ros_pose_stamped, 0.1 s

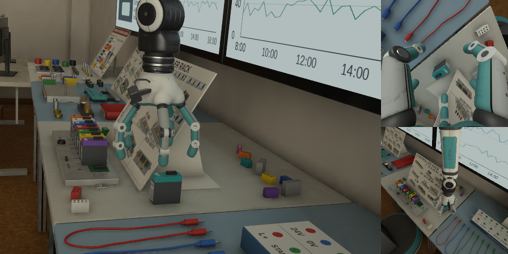R 346 -361 903, 3 -3 -100, 2 100 -3, 125, tips 0 -71 147, 67 -22 147, 41 57 147, -42 57 146, -67 -22 147. Base. Camera 124 -1185 1160, 32 92 -24, 95 -31 9
pose: {position: {x: 0.3462, y: -0.3608, z: 0.9033}, orientation: {x: 0.011, y: 1.000, z: -0.013, w: 0.014}}
gripper: {position: 0.1254}
thumb: {thumb_x: 0.0000, thumb_y: -0.0707, thumb_z: 0.1469}
index: {index_x: 0.0669, index_y: -0.0218, index_z: 0.1465}
middle: {middle_x: 0.0411, middle_y: 0.0573, middle_z: 0.1468}
ring: {ring_x: -0.0416, ring_y: 0.0572, ring_z: 0.1464}
little: {little_x: -0.0674, little_y: -0.0220, little_z: 0.1465}
base: {forward: 0.0000, left: 0.0000, turn_left: 0.000}

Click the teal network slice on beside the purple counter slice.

pose: {position: {x: 0.3733, y: -0.3823, z: 0.8883}, orientation: {x: -0.003, y: 1.000, z: -0.023, w: 0.018}}
gripper: {position: 0.1258}
thumb: {thumb_x: 0.0000, thumb_y: -0.0708, thumb_z: 0.1468}
index: {index_x: 0.0672, index_y: -0.0220, index_z: 0.1465}
middle: {middle_x: 0.0419, middle_y: 0.0577, middle_z: 0.1467}
ring: {ring_x: -0.0418, ring_y: 0.0576, ring_z: 0.1464}
little: {little_x: -0.0677, little_y: -0.0222, little_z: 0.1465}
